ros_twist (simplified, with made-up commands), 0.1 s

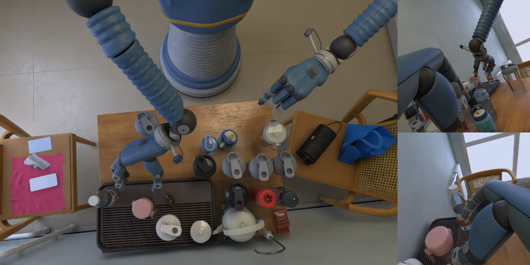R 884 -337 209, 69 -15 -71, -21 -98 0, 91, tips 27 16 198, 37 133 200, 7 133 200, -22 135 194. L 624 150 247, 31 -60 -74, -49 57 -66, 0, tips 37 -70 129, 32 -77 198, 10 -70 119, -18 -64 107. Camera 884 -137 1205, -17 3 -98, 10 99 2

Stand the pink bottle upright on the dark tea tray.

right_twist: {linear: {x: -0.109, y: -0.097, z: 0.060}, angular: {x: 0.00, y: 0.00, z: 0.00}}
right_gripper: {position: 0.092}
right_thumb: {thumb_x: 0.000, thumb_y: 0.000, thumb_z: 0.000}
right_index: {index_x: 0.000, index_y: 0.000, index_z: 0.000}
right_middle: {middle_x: 0.000, middle_y: 0.000, middle_z: 0.000}
right_ring: {ring_x: 0.000, ring_y: 0.000, ring_z: 0.000}
left_twist: {linear: {x: 0.000, y: -0.003, z: 0.000}, angular: {x: 0.00, y: 0.00, z: 0.00}}
left_gripper: {position: 0.000}
left_thumb: {thumb_x: 0.000, thumb_y: 0.000, thumb_z: 0.000}
left_index: {index_x: 0.000, index_y: 0.000, index_z: 0.000}
left_middle: {middle_x: 0.000, middle_y: 0.000, middle_z: 0.000}
left_ring: {ring_x: 0.000, ring_y: 0.000, ring_z: 0.000}
